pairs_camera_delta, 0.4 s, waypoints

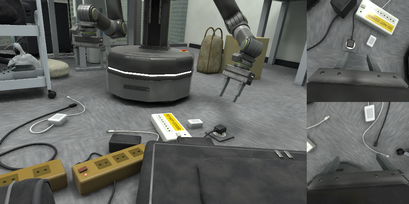R -280 -170 962, -5 93 36, -97 -14 21, 110. L 302 -23 886, -39 90 16, -60 -39 70, 54. Camera 433, 5 -93 -36

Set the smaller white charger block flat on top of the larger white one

R: position x=+0 y=+0 z=+0 rotation rx=-0.1 ry=+0.0 rz=+0.0 | L: position x=-66 y=+69 z=+61 rotation rx=-11.0 ry=+16.5 rz=+16.4
